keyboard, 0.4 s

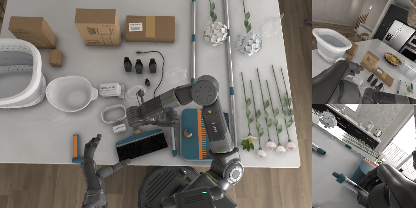R 80 1173 282, 28 95 11, 96 -28 1, 13, tips 15 34 124, 21 62 126, 4 63 125, -12 61 121, -28 58 109. L -123 787 85, 54 50 68, 79 -4 -61, 96, tips 15 12 123, 21 -106 124, 4 -106 125, -13 -107 122, -28 -104 102. Camera 2171, 1 96 28, 100 -1 0

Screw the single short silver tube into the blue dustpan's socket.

R> a1 f15 q1 j2 x13 thumb 0 -2 1 index 0 1 0 middle 0 2 0 ring 0 1 1
